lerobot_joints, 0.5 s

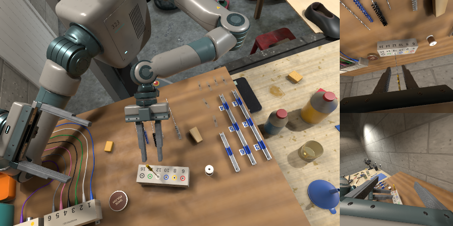R joints -10 59 85 143 -78 89 38, 356 -467 328, 92 24 -29, 14 -94 -32, 128. L joints 83 -12 -84 109 -143 74 -114, 461 -363 139, 45 -68 -58, 84 54 0, 39. Torso joints 588. Camera 693 -440 800, -36 31 -88, 83 54 -15
{"right_j1.pos": -9.6, "right_j2.pos": 58.7, "right_j3.pos": 84.8, "right_j4.pos": 143.1, "right_j5.pos": -78.3, "right_j6.pos": 89.0, "right_j7.pos": 37.7, "right_grip.pos": 100, "left_j1.pos": 83.0, "left_j2.pos": -11.7, "left_j3.pos": -83.6, "left_j4.pos": 108.9, "left_j5.pos": -143.3, "left_j6.pos": 74.3, "left_j7.pos": -114.4, "left_grip.pos": 30, "t1.pos": 587.7}

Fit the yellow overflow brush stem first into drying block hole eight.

{"right_j1.pos": -9.6, "right_j2.pos": 58.5, "right_j3.pos": 84.7, "right_j4.pos": 143.3, "right_j5.pos": -78.3, "right_j6.pos": 89.0, "right_j7.pos": 37.6, "right_grip.pos": 100, "left_j1.pos": 79.4, "left_j2.pos": -14.8, "left_j3.pos": -86.4, "left_j4.pos": 98.7, "left_j5.pos": -146.4, "left_j6.pos": 67.5, "left_j7.pos": -118.1, "left_grip.pos": 11, "t1.pos": 589.5}
